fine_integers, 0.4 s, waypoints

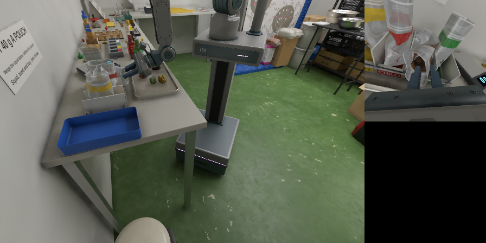R 472 -349 891, 54 -75 -38, -61 -66 44, 20. Base. Camera 1029 191 1236, -69 -30 -66, -40 92 0
47171,-34856,89129,20842,-4786,10750,1967,0,0,0

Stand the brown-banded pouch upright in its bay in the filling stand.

47545,-35413,88850,20936,-4829,10695,1968,-15,-1,-10
